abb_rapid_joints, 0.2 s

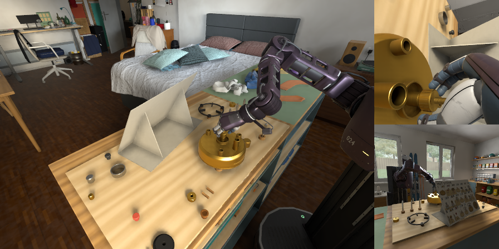R joints 120 30 -122 114 61 -77 68, 527 -129 138, 9 -49 -87, 98 19 0, 33, tips 12 16 105, 20 62 105, 5 62 106, -8 33 55, -18 33 50. Torso joints 623. Base. Camera 675 428 573, -1 -82 -58, -100 2 -1
MoveAbsJ [119.6,29.8,-122.4,114.4,60.8,-77.5,68.3], vmax, fine, tool0;
g_MoveTo 33.4;
Set_thumb [12.4,16.2,104.6];
Set_index [20.0,62.2,105.3];
Set_middle [5.4,62.1,105.6];
Set_ring [-8.0,33.4,55.3];
Set_little [-18.1,33.1,50.2];
Set_torso [622.9];
Set_base [0.0,0.0,0.0];

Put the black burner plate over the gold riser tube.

MoveAbsJ [124.6,28.5,-125.1,114.0,64.8,-74.9,67.7], vmax, fine, tool0;
g_MoveTo 33.7;
Set_thumb [12.5,16.4,104.6];
Set_index [19.9,61.6,105.1];
Set_middle [5.4,62.0,105.6];
Set_ring [-8.0,33.7,54.8];
Set_little [-18.0,33.2,50.4];
Set_base [-0.2,0.0,0.0];
